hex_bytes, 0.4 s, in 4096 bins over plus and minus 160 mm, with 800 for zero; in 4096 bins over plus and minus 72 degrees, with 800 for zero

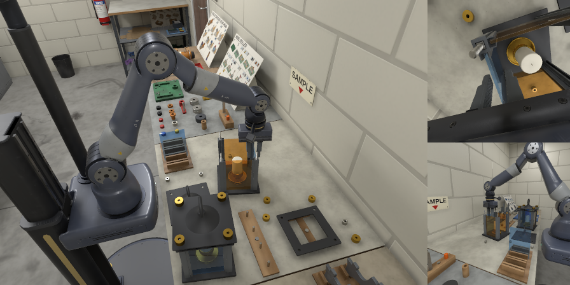R 110 668 752, 0 100 0, -100 0 -1, 24. Base. Camera 1652, -3 63 78, 100 5 0

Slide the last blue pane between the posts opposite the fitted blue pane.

8007FC6E6800800800C8E800800800
